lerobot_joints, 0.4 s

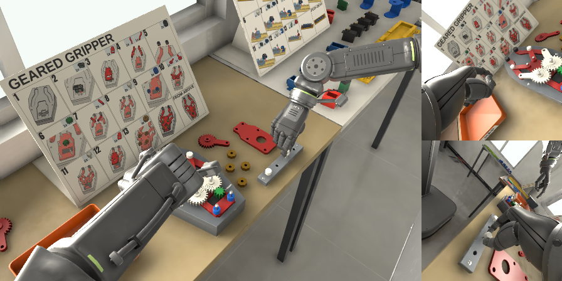R joints 87 78 -107 105 130 -58 -83, 406 -289 34, -1 11 -99, 1 99 11, 4, tips 13 27 105, 13 50 105, 6 37 55, -8 35 49, -18 35 44. L joints 115 33 -118 116 65 -55 79, 509 56 136, 0 0 -100, -96 28 0, 0, tips 27 -65 79, 24 -92 102, 4 -33 53, -8 -32 49, -19 -32 46. Torso joints 607. Base. Camera 200 315 701, 40 -57 -72, -81 -59 1
{"right_j1.pos": 87.4, "right_j2.pos": 78.3, "right_j3.pos": -106.7, "right_j4.pos": 104.8, "right_j5.pos": 130.3, "right_j6.pos": -58.0, "right_j7.pos": -82.7, "right_grip.pos": 5, "right_thumb_x.pos": 12.7, "right_thumb_y.pos": 26.9, "right_thumb_z.pos": 104.8, "right_index_x.pos": 13.4, "right_index_y.pos": 50.3, "right_index_z.pos": 104.7, "right_middle_x.pos": 5.5, "right_middle_y.pos": 36.8, "right_middle_z.pos": 55.0, "right_ring_x.pos": -8.2, "right_ring_y.pos": 35.2, "right_ring_z.pos": 49.1, "right_little_x.pos": -17.9, "right_little_y.pos": 34.7, "right_little_z.pos": 44.3, "left_j1.pos": 115.5, "left_j2.pos": 32.9, "left_j3.pos": -118.3, "left_j4.pos": 116.3, "left_j5.pos": 64.7, "left_j6.pos": -54.9, "left_j7.pos": 78.5, "left_grip.pos": 0, "left_thumb_x.pos": 27.1, "left_thumb_y.pos": -65.1, "left_thumb_z.pos": 79.5, "left_index_x.pos": 24.4, "left_index_y.pos": -91.9, "left_index_z.pos": 101.9, "left_middle_x.pos": 4.5, "left_middle_y.pos": -33.4, "left_middle_z.pos": 53.4, "left_ring_x.pos": -8.4, "left_ring_y.pos": -31.7, "left_ring_z.pos": 49.4, "left_little_x.pos": -18.6, "left_little_y.pos": -31.5, "left_little_z.pos": 45.8, "t1.pos": 607.0, "forward.pos": 0.0, "left.pos": 0.0, "turn_left.pos": 0.0}

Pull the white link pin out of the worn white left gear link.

{"right_j1.pos": 86.7, "right_j2.pos": 82.1, "right_j3.pos": -107.1, "right_j4.pos": 109.4, "right_j5.pos": 126.6, "right_j6.pos": -49.4, "right_j7.pos": -72.9, "right_grip.pos": 0, "right_thumb_x.pos": 12.7, "right_thumb_y.pos": 32.9, "right_thumb_z.pos": 102.8, "right_index_x.pos": 14.2, "right_index_y.pos": 44.8, "right_index_z.pos": 103.0, "right_middle_x.pos": 5.5, "right_middle_y.pos": 36.8, "right_middle_z.pos": 55.2, "right_ring_x.pos": -8.2, "right_ring_y.pos": 35.7, "right_ring_z.pos": 48.5, "right_little_x.pos": -18.4, "right_little_y.pos": 34.5, "right_little_z.pos": 43.7, "left_j1.pos": 115.5, "left_j2.pos": 33.0, "left_j3.pos": -118.3, "left_j4.pos": 116.3, "left_j5.pos": 64.8, "left_j6.pos": -54.9, "left_j7.pos": 78.4, "left_grip.pos": 0, "left_thumb_x.pos": 27.0, "left_thumb_y.pos": -65.1, "left_thumb_z.pos": 79.4, "left_index_x.pos": 24.4, "left_index_y.pos": -91.6, "left_index_z.pos": 102.6, "left_middle_x.pos": 4.4, "left_middle_y.pos": -33.4, "left_middle_z.pos": 53.3, "left_ring_x.pos": -8.4, "left_ring_y.pos": -31.9, "left_ring_z.pos": 49.7, "left_little_x.pos": -18.2, "left_little_y.pos": -31.8, "left_little_z.pos": 46.3, "t1.pos": 607.0, "forward.pos": 0.0, "left.pos": 0.0, "turn_left.pos": 0.0}
